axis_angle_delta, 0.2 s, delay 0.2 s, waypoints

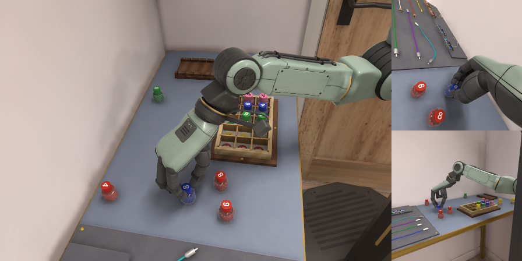R 12 576 51, -2 7 -100, -31 95 7, 13, tips 19 40 149, 31 72 150, 8 72 150, -14 49 74. Base. Camera -350 592 574, 70 -9 -71, -21 -97 -8

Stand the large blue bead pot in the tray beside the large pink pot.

position: 1.5 -1.1 5.6; rotation: 0.97 -0.19 -0.14 0.1; gripper: 0.0; thumb: 0.1 0.8 -0.2; index: -0.1 -0.5 -0.2; middle: 0.0 -0.3 -0.1; ring: 0.0 0.2 -0.4
base: -0.1 0.0 0.0
